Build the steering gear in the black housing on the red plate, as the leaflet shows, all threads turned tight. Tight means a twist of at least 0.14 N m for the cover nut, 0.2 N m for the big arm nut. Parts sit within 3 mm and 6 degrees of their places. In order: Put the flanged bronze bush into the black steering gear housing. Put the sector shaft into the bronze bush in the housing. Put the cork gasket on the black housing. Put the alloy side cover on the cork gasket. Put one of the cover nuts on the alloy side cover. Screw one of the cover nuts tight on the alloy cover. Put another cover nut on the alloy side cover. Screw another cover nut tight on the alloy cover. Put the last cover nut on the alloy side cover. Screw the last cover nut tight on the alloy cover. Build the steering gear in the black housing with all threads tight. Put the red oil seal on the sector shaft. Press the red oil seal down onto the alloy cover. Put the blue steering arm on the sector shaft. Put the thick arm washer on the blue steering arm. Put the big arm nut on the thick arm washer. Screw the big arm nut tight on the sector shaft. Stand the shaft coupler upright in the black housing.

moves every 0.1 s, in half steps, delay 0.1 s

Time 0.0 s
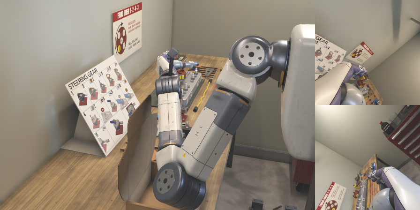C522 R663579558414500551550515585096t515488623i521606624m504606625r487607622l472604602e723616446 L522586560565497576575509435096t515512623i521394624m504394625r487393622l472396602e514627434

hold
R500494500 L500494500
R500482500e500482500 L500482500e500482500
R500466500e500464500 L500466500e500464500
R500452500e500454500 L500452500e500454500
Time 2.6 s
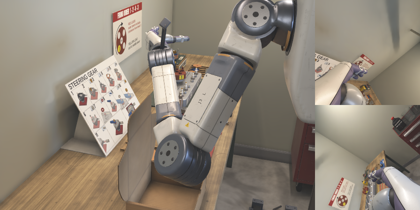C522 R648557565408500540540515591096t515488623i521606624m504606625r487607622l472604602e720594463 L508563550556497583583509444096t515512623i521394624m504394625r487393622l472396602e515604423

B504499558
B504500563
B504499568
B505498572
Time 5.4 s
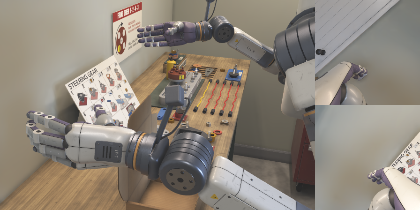C522 R498557531430500429430515570096t515488623i521606624m504606625r487607622l472604602e621594562 L462563395443497582582509557096t515512623i521394624m504394625r487393622l472396602e582604357

hold
hold
Rm500499500
Ri498500500m500488501r500494501l500499500
Ri496500500m500457488r500467498l502482507
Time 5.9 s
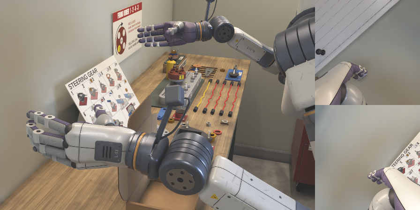C522 R498557531430500429430515570096t515488623i521606624m504603626r487606622l472604602e621594562 L462563395443497582582509557096t515512623i521394624m504394625r487393622l472396602e582604357

Ri495500500m502442464r502438474l505451500
Rm502456454r502444453l507437475
Ri498500500m502480465r503469452l505456455
Rl503483458
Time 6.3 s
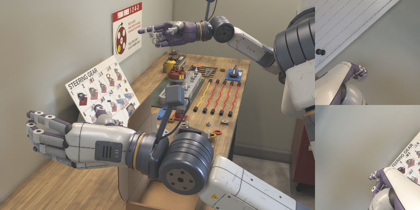C522 R498557531430500429430515570072t515488623i516604624m506545582r490541580l478539582e621594562 L462563395443497582582509557096t515512623i521394624m504394625r487393622l472396602e582604357

Rm500498493l500499479
Rm500499495l501500496
Rr501500498l501500498
R501500498497498500500
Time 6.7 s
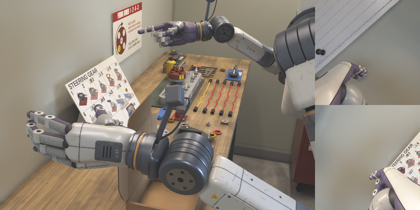C522 R498557531430500429430515570072t515488623i516605624m506543574r490540570l479538562e621594562 L462563395443497582582509557096t515512623i521394624m504394625r487393622l472396602e582604357

R501498496490498500500r500500498
R500496493483496500500r500500498l500501499
R503494490477494501500e502498501
R504492488470492500500r500500498e504494505
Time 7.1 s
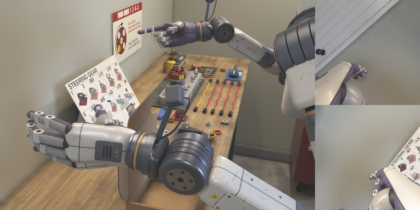C522 R499556530432492427428522566072t515488623i516605624m506543574r490540568l479539560e621594562 L462563395443497582582509557096t515512623i521394624m504394625r487393622l472396602e582604357

R505490486461490499500e505496504
R505486486454488499500e502498501
R505484489447486498500e504498501
R506484492441484497500e504498501
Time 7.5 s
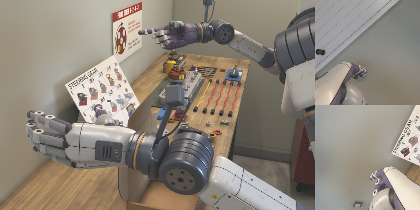C522 R500552527438470428423541550072t515488623i516605624m506543574r490540566l479539560e622594562 L462563395443497582582509557096t515512623i521394624m504394625r487393622l472396602e582604357

R505482496434484496500e506498502
R505482504426484493500e506498502
R505480511419484493500e506498502
R503482520413486491500e506498502
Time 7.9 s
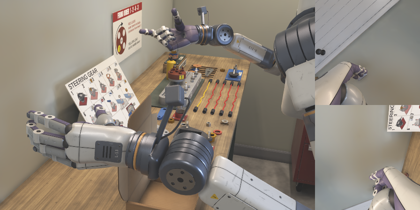C522 R501547528443439445422561514072t515488623i516605624m506543574r490540566l479539560e623593562 L462563395443497582582509557096t515512623i521394624m504394625r487393622l472396602e582604357

R500488527407486489500e506498502
R497494538402486488500e507498500
R496502546398486488500e507498500
R493512554393488484500e509498501
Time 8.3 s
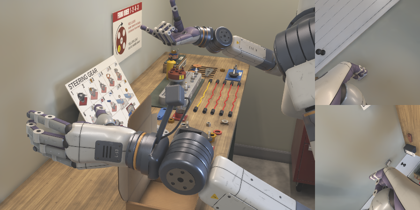C522 R501545537440421489429559462072t515488623i516605624m506543574r490540566l479539560e625593563 L462563395443497582582509557096t515512623i521394624m504394625r487393622l472396602e582604357

R491526560389490483500e507498500
R489540566384492483500e507498500
R488558568381494480500e510500500
R489574566379498479500e510498500
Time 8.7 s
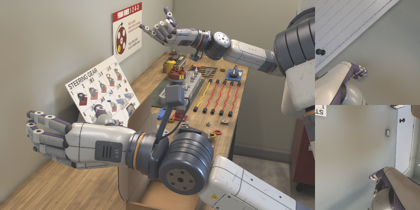C522 R498553553429444543438520424072t515488623i516605624m506543574r490540566l479539560e626593563 L462563395443497582582509557096t515512623i521394624m504394625r487393622l472396602e582604357

R493588561379502479500e509498501
R498602553379506479500e509498501
R504614542380510478500e509498501
R510624534379516476500e508496503
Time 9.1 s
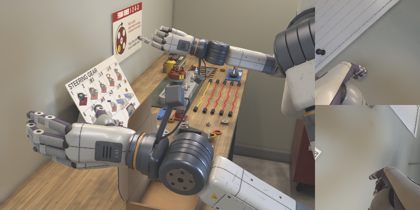C522 R497576565427507568434465433072t515488623i516605624m506543574r490540566l479539560e628592563 L462563395443497582582509557096t515512623i521394624m504394625r487393622l472396602e582604357

R519626531379526476500e508492506
R533624533383540477500e507486510
R543608536395550481500e505480516
R552594538410558484500e504478518
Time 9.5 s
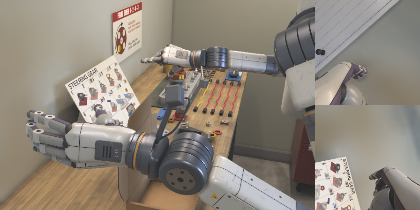C522 R504604571449569551417444493072t515488623i516605624m506543574r490540566l479539560e630590565 L462563395443497582582509557096t515512623i521394624m504394625r487393622l472396602e582604357

R560582536421562487500e504478518
R565576533428566487500e505478516
R570568529437570489500e504480515
R573560526445570490500e503482512
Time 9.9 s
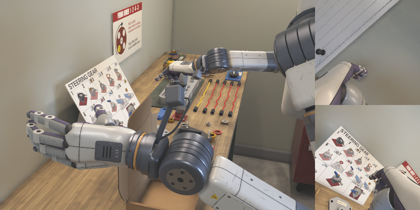C522 R518621577474593525425464556072t515488623i516605624m506543574r490540566l479539560e631585568 L462563395443497582582509557096t515512623i521394624m504394625r487393622l472396602e582604357

R575554522454570492500e505482511
R576546521461570492500e503482512
R576538518470568490500e502484511
R574532514477564491500e503486510
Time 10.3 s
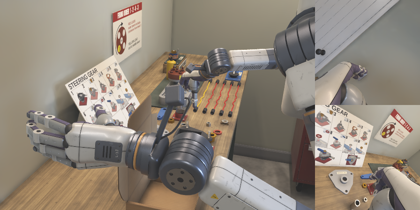C522 R534631581488599506461489591072t515488623i516605624m506543574r490540566l479539560e632582570 L462563395443497582582509557096t515512623i521394624m504394625r487393622l472396602e582604357

R571526514483560493500e503486507
R568520512487556491500e501486508
R562514510491550491500e500488507
R554510507496544492500e501490506
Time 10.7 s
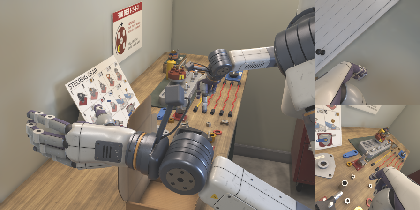C522 R548635583495600500500500600072t515488623i516605624m506543574r490540566l479539560e633579572 L462563395443497582582509557096t515512623i521394624m504394625r487393622l472396602e582604357

R547508507497538493500e502492504
R541504505497532493500e502494504
R534502505499526494500e502496504
R525500503501518496500e500496503
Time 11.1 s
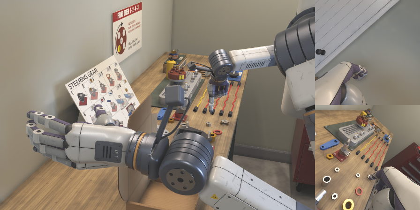C522 R557636584498600500523501597072t515488623i516605624m506543574r490540566l479539560e634578573 L462563395443497582582509557096t515512623i521394624m504394625r487393622l472396602e582604357

R519500501501512496500e499496502
R510500500500508497500
hold
R500500500500500500500
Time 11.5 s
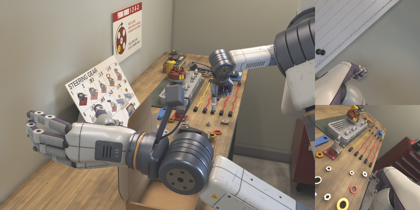C522 R560636585500600500530500595072t515488623i516605624m506543574r490540566l479539560e634577573 L462563395443497582582509557096t515512623i521394624m504394625r487393622l472396602e582604357

hold
hold
R500516497508500506500t500502501i500498501
R501530496516500512500t500512501i500489501
R504540495524500518500
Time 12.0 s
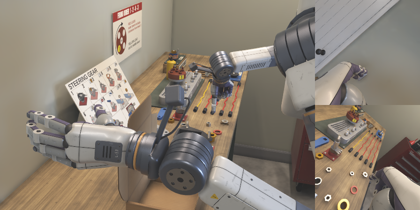C522 R560639584496600505529496595067t515490624i516602625m506543574r490540566l479539560e635579572 L462563395443497582582509557096t515512623i521394624m504394625r487393622l472396602e582604357

R504542495529500521500t500513501i500486501
R504546495526500519500i499487500
R502546497516500512500t500506498i500487500
R500544500502500501500t500509500i500496500
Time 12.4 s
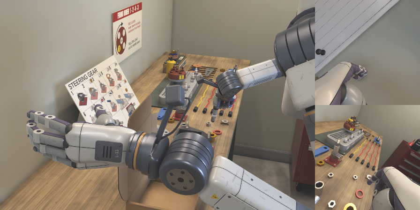C522 R560648584484596521531484594045t515504625i515584625m506543574r490540566l479539560e637583569 L462563395443497582582509557096t515512623i521394624m504394625r487393622l472396602e582604357

R498544503490500493500t500502500i500499500
R495542504478500486500t500510500i500488499m500500499r500501499l500500499
R496540505471500479500t500503500i500497500m501500500r500501500l500499500e475502504
R496536505474500481500l500500501e472500504
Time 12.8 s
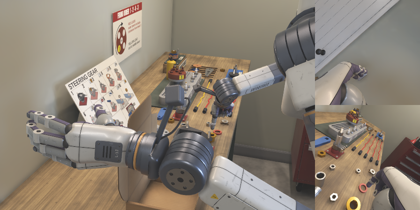C522 R560657585493599509530493595032t515513625i515575625m506543573r490540566l479539559e634585568 L462563395443497582582509557096t515512623i521394624m504394625r487393622l472396602e582604357

R498532503481500486500t500501500m500500501l500500501
R499520502t500501500
R500506500
R501500498500500500500
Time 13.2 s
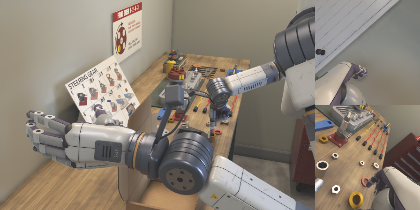C522 R560662585500600500529500596034t515513625i515580625m506543574r490541566l478539560e631586568 L462563395443497582582509557096t515512623i521394624m504394625r487393622l472396602e582604357

hold
R500500500
R497508500
R491526499498498499500
R490536497
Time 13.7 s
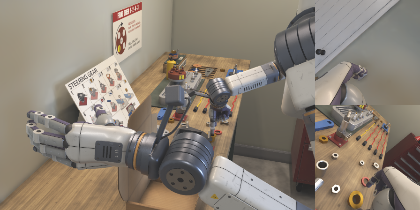C522 R560663585500600500529500596033t515513625i515580625m506543574r490541566l478539560e630587567 L462563395443497582582509557096t515512623i521394624m504394625r487393622l472396602e582604357

R493536500
R497528500
hold
hold
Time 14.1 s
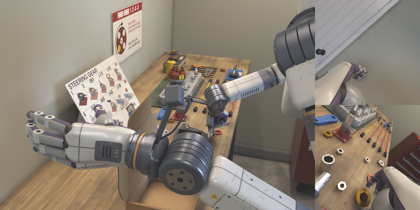C522 R558669584500600500529500596033t515513625i515580625m506543574r490541566l478539560e628590565 L462563395443497582582509557096t515512623i521394624m504394625r487393622l472396602e582604357

hold
Rt500505500i500495500
hold
Rt500505500i500495500
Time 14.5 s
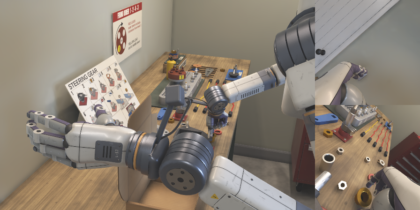C522 R558669584500600500529500596029t515516625i515576626m506543574r490541566l478539560e628590565 L462563395443497582582509557096t515512623i521394624m504394625r487393622l472396602e582604357

Rt500505500i500495500
Ri500495500
Rt500505500i500495500
Rt500504499i500495499l500500499
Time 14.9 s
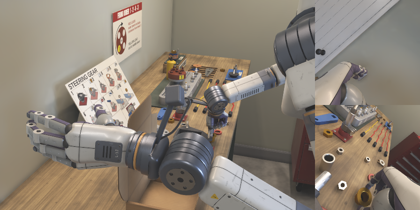C522 R558669584500600500529500596024t515519625i515573626m506543574r490541566l478539560e628590565 L462563395443497582582509557096t515512623i521394624m504394625r487393622l472396602e582604357

Rt501513497i501488497m500500497r500500497l501500498
Rt501520495i502480495l501500497
Rt502522494i503479494m500500497r500500497
Rt502522494i503478494m500500497r500500497l501500497
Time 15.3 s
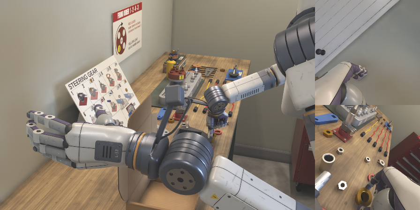C522 R558669584500600500529500596021t515521624i515572625m506543571r490541564l479539557e628590565 L462563395443497582582509557096t515512623i521394624m504394625r487393622l472396602e582604357

Rm500500497r500500497
Rm500500497r500500497l501500498
Rt502521495m500500497r500500497l500500498
hold
R500496500m500500497r500501497l500500498
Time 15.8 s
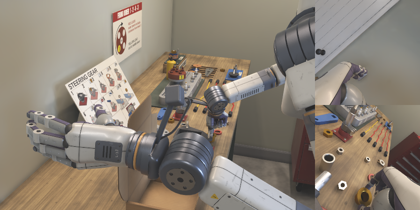C522 R558669584500600500529500596021t515521624i516571625m506543567r490540559l479539554e628590565 L462563395443497582582509557096t515512623i521394624m504394625r487393622l472396602e582604357

R501478498
R500456500500498500500m500500497l500501498
R497436498500488500500m500501498r499501498
R495424494500476500500
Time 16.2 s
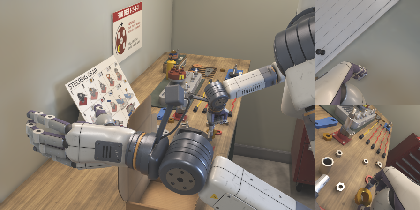C522 R558662584500600500526500597021t515521624i516571625m506544564r490541557l479540552e630587567 L462563395443497582582509557096t515512623i521394624m504394625r487393622l472396602e582604357

R487418483499466502500e524456528
R480420476499460502500m500501499r500502499l500501499e520456527
R471428464500458500500e508466520
R462438453500458500500
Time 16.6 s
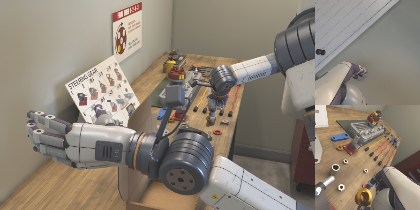C522 R554646579500600500500500600022t515521624i516571625m506545563r490543556l478541551e634579572 L462563395443497582582509557096t515512623i521394624m504394625r487393622l472396602e582604357

R453456442500458500500
R449474438499458502500
R446492434499460502500
R448506435499462502500
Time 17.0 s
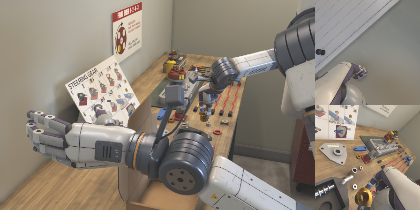C522 R545640567500600499470500596022t515521624i516571625m506545562r490543556l478541551e630579572 L462563395443497582582509557096t515512623i521394624m504394625r487393622l472396602e582604357

R455522443500470500500e465522490
R463534456500480500500
R479542475500490500500
R493544490
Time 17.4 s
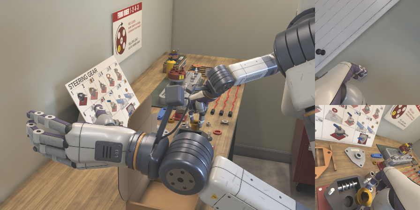C522 R537646558500600499456500590022t515521624i516571625m506545562r490543556l478541551e624584570 L462563395443497582582509557096t515512623i521394624m504394625r487393622l472396602e582604357

R501530498
R502512501
hold
hold
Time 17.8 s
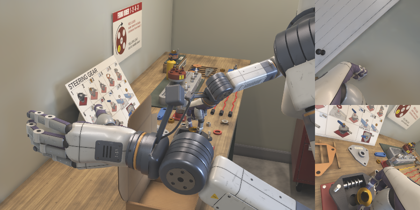C522 R537650557500600499456500590022t515521624i516571625m506545562r490543556l478541551e624586568 L462563395443497582582509557096t515512623i521394624m504394625r487393622l472396602e582604357

hold
R498504503492498497500
R496512505485494494500
R494516508480492493500
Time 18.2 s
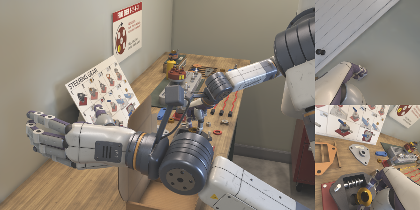C522 R537651558502600494454506589022t515521624i516571625m506545562r490543556l478541551e624585569 L462563395443497582582509557096t515512623i521394624m504394625r487393622l472396602e582604357

R494520508479492492500
R495520506484494495500
R498522503490496497500
R500524500
